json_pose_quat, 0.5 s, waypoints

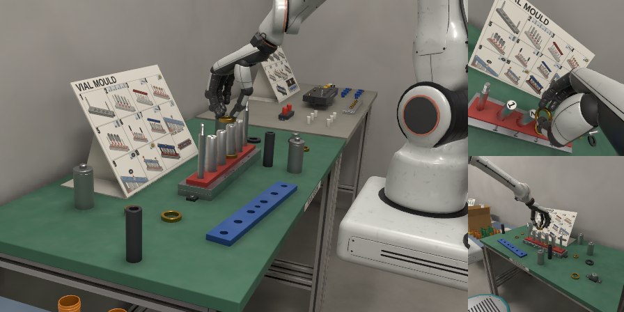R 574 -195 184, 0 -1 -100, 99 -13 0, 23, tips 23 53 171, 34 93 176, 6 101 176, -17 111 173, -39 114 155. Base. Camera 31 1015 480, 38 -88 -30, -91 -41 5
{"arm": {"position": [0.574, -0.195, 0.184], "rotation": [0.004, 0.751, 0.660, -0.005], "gripper": 0.023, "thumb": [0.023, 0.053, 0.171], "index": [0.034, 0.093, 0.176], "middle": [0.006, 0.101, 0.176], "ring": [-0.017, 0.111, 0.173], "little": [-0.039, 0.114, 0.155]}, "base": [0.000, 0.000, 0.000]}

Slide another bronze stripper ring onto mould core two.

{"arm": {"position": [0.584, -0.185, 0.171], "rotation": [0.001, 0.685, 0.729, -0.001], "gripper": 0.008, "thumb": [0.026, 0.070, 0.164], "index": [0.033, 0.086, 0.174], "middle": [0.006, 0.091, 0.173]}}
